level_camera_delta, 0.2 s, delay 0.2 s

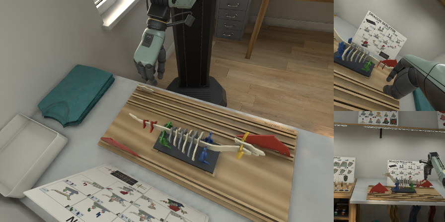R -101 456 436, -1 100 -6, -57 -6 -82, 4, tips 19 39 149, 21 73 151, 8 52 89, -14 48 80. Base. Camera 656, -12 84 53, 99 14 0

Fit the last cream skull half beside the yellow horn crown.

R441549563499500497501t500500500i500500500m500500500r500500500 B500500500
